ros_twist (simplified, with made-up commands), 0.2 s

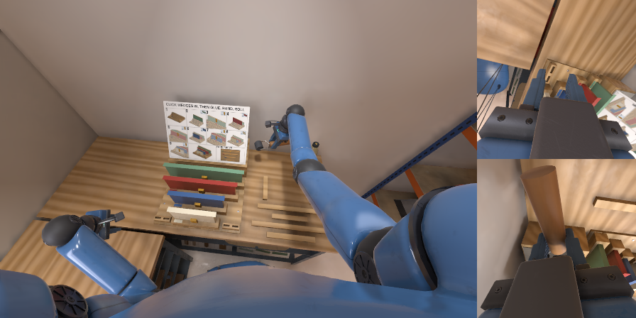R 687 -285 174, 9 26 -96, -99 -4 -11, 30. L 364 420 206, 35 0 -94, 94 1 35, 36. Base. Camera 102 -11 894, 58 -9 -81, -15 -99 0

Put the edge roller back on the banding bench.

right_twist: {linear: {x: 0.001, y: 0.000, z: -0.016}, angular: {x: 0.00, y: 0.00, z: 0.00}}
right_gripper: {position: 0.000}
left_twist: {linear: {x: 0.000, y: 0.000, z: -0.016}, angular: {x: 0.00, y: 0.00, z: 0.00}}
left_gripper: {position: 0.036}
cmd_vel: {linear: {x: 0.000, y: 0.000}, angular: {z: 0.00}}
